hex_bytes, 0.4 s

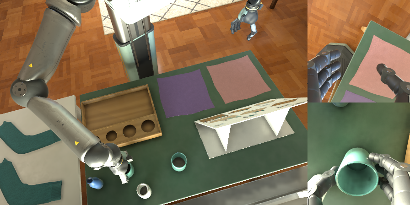R -213 878 177, -1 100 1, -26 -1 97, 64, tips 0 -44 145, 23 27 147, 0 38 147, -23 30 147. L 404 778 845, 1 100 -1, 58 -1 -82, 68, tips 0 44 145, 23 -42 146, 0 -42 146, -23 -42 146. Base. Camera 933, -8 87 49, 100 9 0

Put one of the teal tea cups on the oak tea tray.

800801781800800800A418008AC7D78007977E380079C7F38007977ED800800800800800800769800800800800800800800800800800800800800800800
